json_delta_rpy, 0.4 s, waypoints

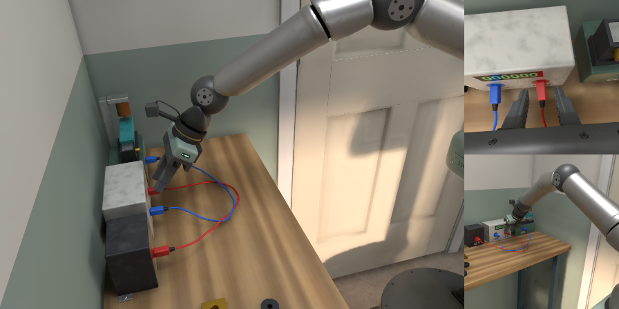R 823 -133 884, 58 0 -82, 1 -100 0, 34. Camera 798 536 1351, -17 -83 -54, -97 24 -5

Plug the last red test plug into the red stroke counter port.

{"arm": {"position": {"x": -58.3, "y": -0.7, "z": 50.6}, "rotation": {"roll": 0.1, "pitch": 0.2, "yaw": -0.1}, "grip": 0.51}}
